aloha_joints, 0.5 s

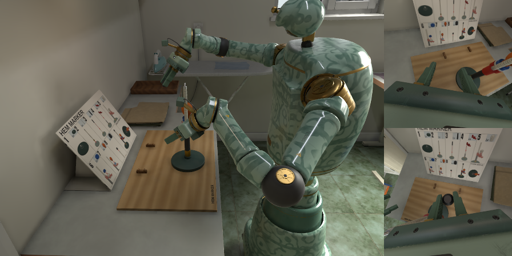R joints 98 34 -72 101 97 -96 -109, 586 -97 347, 56 25 -79, 41 -91 1, 25. L joints 62 54 -55 127 70 -76 -122, 525 162 243, 66 -38 -64, -50 -87 0, 57. Torso joints 329. Base. Camera 411 940 713, 6 -87 -49, -100 -5 -3
[1.080, 0.944, -0.953, 2.208, 1.214, -1.326, -2.123, 0.52, 1.717, 0.588, -1.263, 1.766, 1.698, -1.669, -1.899, 0.23, 0.329, 0.000, 0.000, 0.000]

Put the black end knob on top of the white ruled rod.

[1.080, 0.944, -0.953, 2.208, 1.215, -1.326, -2.123, 0.52, 1.880, 0.457, -1.218, 1.811, 1.930, -1.743, -1.884, 0.14, 0.329, 0.000, 0.000, 0.000]
